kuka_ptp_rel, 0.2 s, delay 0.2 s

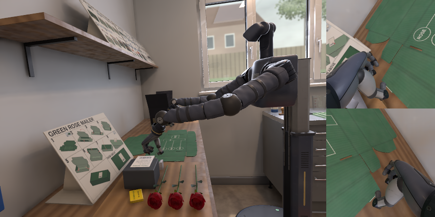R joints 55 27 -31 43 54 -64 -29, 705 -333 28, -11 -5 -99, 90 42 -12, 30, tips 16 15 107, 16 78 108, 6 44 74, -10 40 66, -22 39 59. L joints 66 32 -70 49 76 -51 -12, 707 269 27, -10 4 -99, -90 42 11, 31, tips 15 -15 107, 16 -78 107, 6 -44 75, -10 -40 66, -21 -39 60. Torso joints 759. Base. Camera 498 1214 393, 15 -98 -13, -99 -14 -8

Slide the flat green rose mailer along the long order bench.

R: PTP_REL {A1 -0.40, A2 0.38, A3 0.11, A4 0.94, A5 0.05, A6 -0.21, A7 0.33}
L: PTP_REL {A1 -0.02, A2 0.46, A3 -0.13, A4 1.04, A5 -0.34, A6 -0.04, A7 0.75}
